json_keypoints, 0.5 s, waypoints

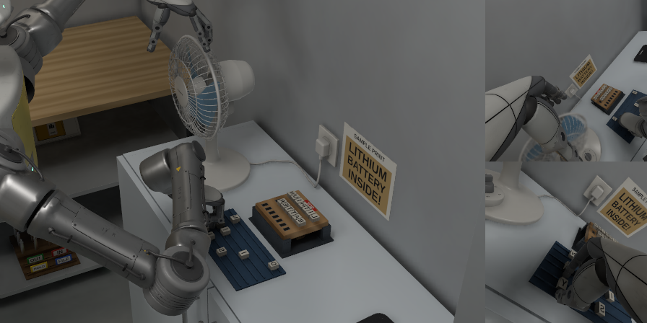R 501 29 825, 0 0 -100, 95 31 0, 13, tips 15 30 134, 16 71 136, 7 47 80, -11 44 71. L 465 144 1248, 0 0 -100, -100 0 0, 104, tips 9 10 133, 25 -112 135, 6 -113 135, -11 -113 131. Base. Camera 355 -1420 1990, 13 82 -56, 99 -16 1
{"right": {"points": [500.4, 29.8, 945.5, 485.2, 24.1, 825.5, 516.4, 34.4, 825.5], "thumb": [15.2, 29.8, 134.0], "index": [16.1, 70.8, 135.8], "middle": [7.0, 46.9, 80.5], "ring": [-10.7, 43.8, 71.0]}, "left": {"points": [464.9, 144.3, 1367.9, 402.9, 144.3, 1248.0, 526.6, 144.3, 1247.8], "thumb": [8.8, 9.9, 133.1], "index": [24.9, -112.5, 134.8], "middle": [6.5, -112.6, 135.3], "ring": [-11.4, -113.3, 131.3]}, "base": [0.0, 0.0, 0.000]}

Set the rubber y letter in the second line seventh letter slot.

{"right": {"points": [500.4, 29.7, 945.5, 491.3, 26.1, 825.5, 510.3, 32.4, 825.5], "thumb": [15.5, 38.4, 132.4], "index": [18.0, 58.2, 133.2], "middle": [7.0, 46.9, 78.5], "ring": [-10.7, 43.7, 70.4]}, "left": {"points": [464.9, 144.2, 1367.9, 402.8, 144.3, 1248.0, 526.5, 144.3, 1247.7]}, "base": [0.1, 0.0, 0.000]}
